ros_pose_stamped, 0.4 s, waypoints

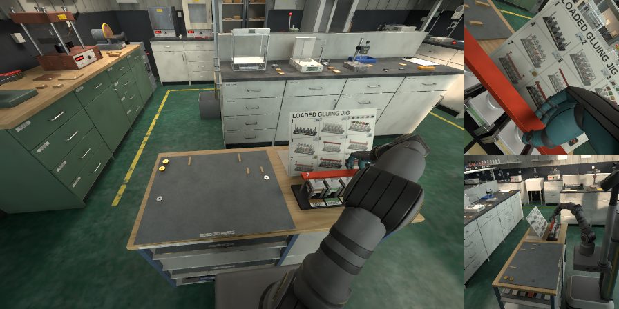R 432 -371 138, -5 -7 -100, 100 4 -6, 23, tips 15 18 106, 18 54 106, 3 53 107. Base. Camera 23 149 632, 74 -8 -67, -10 -99 0
pose: {position: {x: 0.4316, y: -0.3711, z: 0.1382}, orientation: {x: 0.692, y: 0.721, z: -0.042, w: 0.004}}
gripper: {position: 0.0230}
thumb: {thumb_x: 0.0147, thumb_y: 0.0178, thumb_z: 0.1063}
index: {index_x: 0.0182, index_y: 0.0536, index_z: 0.1061}
middle: {middle_x: 0.0029, middle_y: 0.0532, middle_z: 0.1067}
base: {forward: 0.0000, left: 0.0000, turn_left: 0.000}

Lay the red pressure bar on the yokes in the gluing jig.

pose: {position: {x: 0.4322, y: -0.3711, z: 0.1368}, orientation: {x: 0.692, y: 0.720, z: -0.042, w: 0.004}}
gripper: {position: 0.0085}
thumb: {thumb_x: 0.0146, thumb_y: 0.0334, thumb_z: 0.1032}
index: {index_x: 0.0177, index_y: 0.0451, index_z: 0.1036}
middle: {middle_x: 0.0033, middle_y: 0.0461, middle_z: 0.1039}
base: {forward: 0.0001, left: 0.0002, turn_left: 0.000}
